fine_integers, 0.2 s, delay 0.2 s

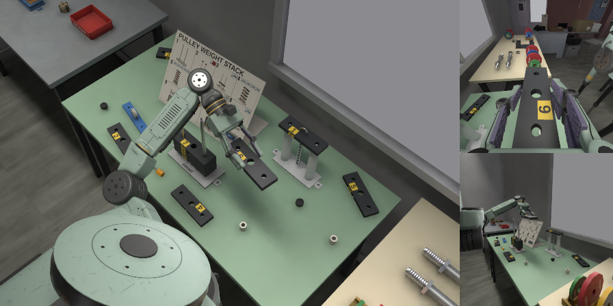R 592 179 373, -12 -90 -43, -99 12 1, 54. Base. Camera 72 -312 1418, 39 42 -82, 73 -69 -1
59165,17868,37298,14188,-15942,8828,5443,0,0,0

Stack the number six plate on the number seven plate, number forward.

59106,17986,37517,14139,-15897,8878,4484,1606,6382,-18
